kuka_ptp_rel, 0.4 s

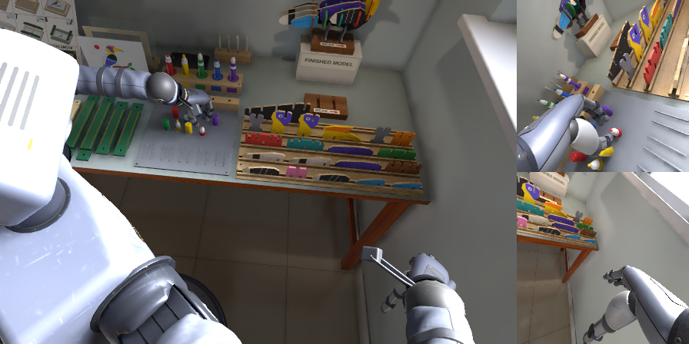R joints 2 127 -25 123 86 -20 39, 436 -427 994, 0 0 -100, 100 0 0, 96, tips 15 -12 123, 21 106 124, 4 106 125, -13 107 122, -28 104 102. L joints 41 61 -56 119 34 -71 61, 509 269 853, 0 0 -100, -100 -8 0, 22, tips 15 -28 124, 23 -65 125, 6 -65 125, -10 -40 66, -21 -39 59. Torso joints 673. Base. Camera 79 -320 1649, 44 34 -83, 69 -72 6

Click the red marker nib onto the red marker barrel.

L: PTP_REL {A1 -3.13, A2 -1.29, A3 -1.23, A4 -2.61, A5 -3.95, A6 3.37, A7 0.95}
L: GRIP(21.4)
